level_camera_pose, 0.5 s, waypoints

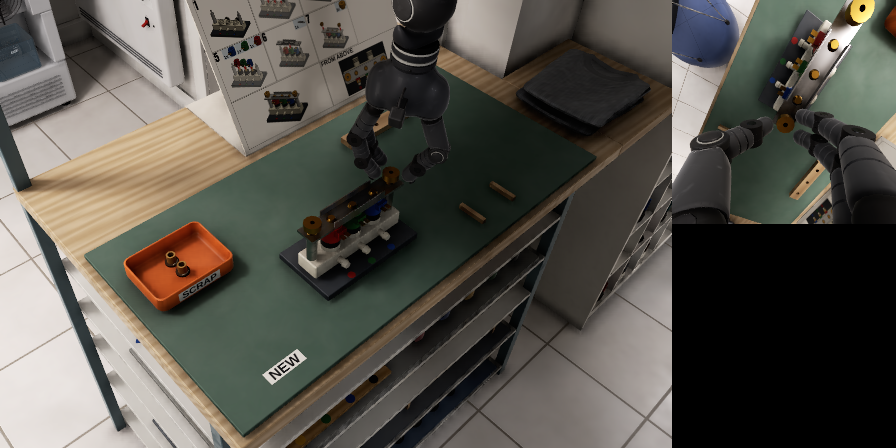R 108 649 747, -4 100 1, -94 -4 33, 27, tips 0 -26 177, 15 24 178, -15 24 178. Base. Camera 785, 3 72 69, 100 -4 0
R527662437496600501406496533027t500500500i500500500m500500500 B500500500

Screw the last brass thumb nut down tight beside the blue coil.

R527662437497600498415496447027t500501500
